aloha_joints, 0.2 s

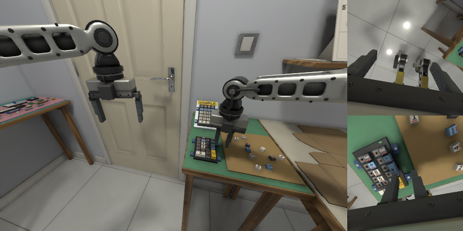R joints 117 38 -117 97 -70 78 74, 465 -183 54, 1 0 -100, -39 -92 0, 26. L joints 121 37 -101 92 115 -97 54, 448 164 172, 0 0 -100, 0 -100 0, 110. Torso joints 261. Base. Camera 131 0 355, 88 0 -48, 0 -100 0
[2.120, 0.639, -1.768, 1.598, 2.013, -1.697, 0.943, 1.00, 2.047, 0.668, -2.048, 1.690, -1.223, 1.369, 1.295, 0.24, 0.261, 0.000, 0.000, 0.000]

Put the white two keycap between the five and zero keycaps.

[2.120, 0.639, -1.769, 1.597, 2.012, -1.697, 0.943, 1.00, 2.125, 0.861, -2.108, 1.849, -1.257, 1.387, 1.400, 0.24, 0.261, 0.000, 0.000, 0.000]
